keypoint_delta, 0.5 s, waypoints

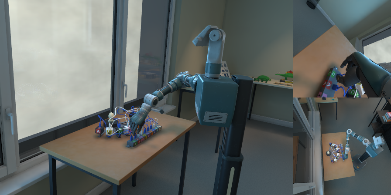R -22 625 1452, -17 98 12, -55 1 -83, 14, tips 15 26 124, 15 67 125, 6 44 74, -10 41 66, -21 39 59. Base. Camera 714, 2 26 96, 100 -7 0

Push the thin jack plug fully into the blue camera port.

R478517515502500504497500496t500500500i500500500m500500500r500500500l500500500 B500500500
